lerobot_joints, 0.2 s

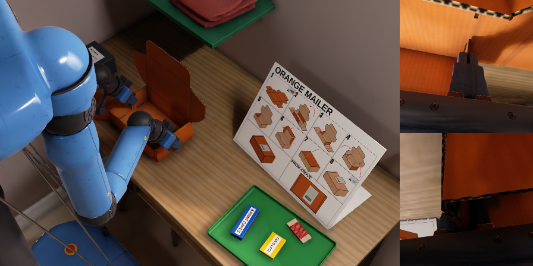R joints -32 -5 90 -20 -59 36, 466 -47 33, 53 0 -85, -3 100 -2, 13. L joints -10 -11 100 -7 -61 15, 469 175 51, 49 3 -87, -6 100 0, 2. Torso joints 734. Base. Camera -181 -870 1381, 42 46 -78, 74 -68 0
{"right_j1.pos": -32.2, "right_j2.pos": -5.1, "right_j3.pos": 90.4, "right_j4.pos": -19.5, "right_j5.pos": -58.9, "right_j6.pos": 36.1, "right_grip.pos": 13, "left_j1.pos": -9.6, "left_j2.pos": -10.8, "left_j3.pos": 100.3, "left_j4.pos": -7.4, "left_j5.pos": -61.1, "left_j6.pos": 14.9, "left_grip.pos": 2, "t1.pos": 734.4, "forward.pos": 0.0, "left.pos": 0.0, "turn_left.pos": 0.0}

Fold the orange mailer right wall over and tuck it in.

{"right_j1.pos": -32.8, "right_j2.pos": -3.8, "right_j3.pos": 86.1, "right_j4.pos": -21.6, "right_j5.pos": -57.6, "right_j6.pos": 37.7, "right_grip.pos": 11, "left_j1.pos": -9.5, "left_j2.pos": -10.5, "left_j3.pos": 99.9, "left_j4.pos": -6.8, "left_j5.pos": -61.6, "left_j6.pos": 14.0, "left_grip.pos": 0, "t1.pos": 733.4, "forward.pos": 0.0, "left.pos": 0.2, "turn_left.pos": 0.0}
